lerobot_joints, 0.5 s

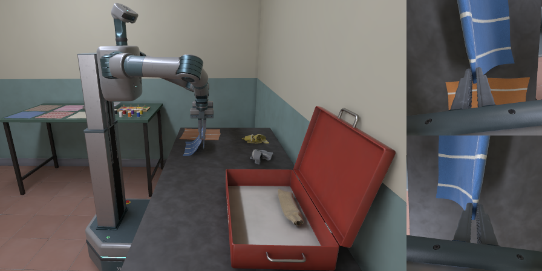R joints 93 27 -119 114 -100 63 -1, 508 -104 112, 0 1 -100, 100 1 0, 10. L joints 61 31 -77 115 -114 96 -10, 504 106 112, 0 -2 -100, -100 -1 0, 10. Torso joints 788. Base. Camera 574 -1625 625, -4 95 -31, 100 4 -1
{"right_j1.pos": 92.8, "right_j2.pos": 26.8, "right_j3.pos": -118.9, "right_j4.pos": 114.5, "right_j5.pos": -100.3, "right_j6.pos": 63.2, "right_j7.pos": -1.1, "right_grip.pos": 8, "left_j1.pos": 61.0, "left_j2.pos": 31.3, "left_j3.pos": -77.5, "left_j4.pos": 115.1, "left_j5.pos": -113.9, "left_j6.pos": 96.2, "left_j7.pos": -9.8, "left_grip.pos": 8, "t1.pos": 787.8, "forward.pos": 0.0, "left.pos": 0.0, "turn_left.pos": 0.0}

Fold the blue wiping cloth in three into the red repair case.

{"right_j1.pos": 100.7, "right_j2.pos": 28.2, "right_j3.pos": -115.2, "right_j4.pos": 115.2, "right_j5.pos": -89.9, "right_j6.pos": 67.3, "right_j7.pos": -5.7, "right_grip.pos": 5, "left_j1.pos": 69.7, "left_j2.pos": 30.8, "left_j3.pos": -75.0, "left_j4.pos": 115.6, "left_j5.pos": -104.1, "left_j6.pos": 100.3, "left_j7.pos": -8.3, "left_grip.pos": 4, "t1.pos": 785.6, "forward.pos": 0.0, "left.pos": 0.2, "turn_left.pos": 0.0}
